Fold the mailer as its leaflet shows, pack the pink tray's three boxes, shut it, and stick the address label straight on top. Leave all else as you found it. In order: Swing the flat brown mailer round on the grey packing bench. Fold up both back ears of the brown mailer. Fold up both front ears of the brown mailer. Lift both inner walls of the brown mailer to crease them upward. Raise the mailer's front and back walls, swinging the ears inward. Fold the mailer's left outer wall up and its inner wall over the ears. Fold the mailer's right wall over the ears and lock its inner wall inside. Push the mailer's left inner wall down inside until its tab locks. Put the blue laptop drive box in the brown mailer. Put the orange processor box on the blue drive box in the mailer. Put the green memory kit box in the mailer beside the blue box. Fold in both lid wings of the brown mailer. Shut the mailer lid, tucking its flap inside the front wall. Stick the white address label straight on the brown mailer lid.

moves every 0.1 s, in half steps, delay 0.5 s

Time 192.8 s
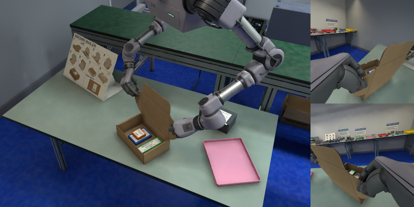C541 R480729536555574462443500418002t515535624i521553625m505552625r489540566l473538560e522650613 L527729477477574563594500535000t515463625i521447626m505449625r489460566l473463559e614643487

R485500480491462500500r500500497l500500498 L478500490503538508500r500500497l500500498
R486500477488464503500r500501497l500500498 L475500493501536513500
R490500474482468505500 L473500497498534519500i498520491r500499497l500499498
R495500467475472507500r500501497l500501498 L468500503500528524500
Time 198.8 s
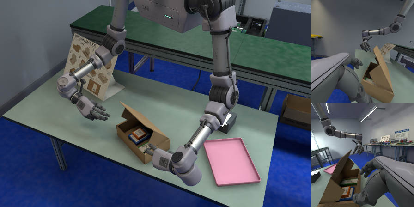C541 R442733498574565519539483409056t515511625i524582626m505582626r489540566l473538559e449669555 L515733441500565576597517486096t515512623i526394624m505394625r489460566l473462559e572667459

B521494581
B521494582
R500500500 B521494582
B522494583
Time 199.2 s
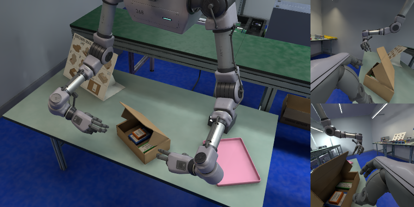C541 R443733476568565535558483420056t515511625i524582626m505582626r489540566l473538559e437669533 L527733437483565574598517508096t515512623i526394624m505394625r489460566l473462559e578667468

B521494580
B521494578
B520494575
B518494570
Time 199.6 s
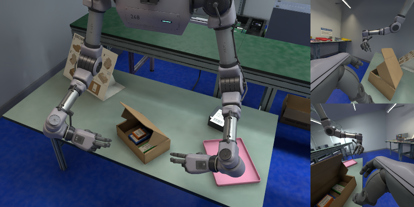C541 R449733453557564551576483437056t515511625i524582626m505582626r489540566l473538559e429669507 L540733437465565568593517532096t515512623i526394624m505394625r489460566l473462559e582667479

B517495567
B516495563
B515496557
B513496549
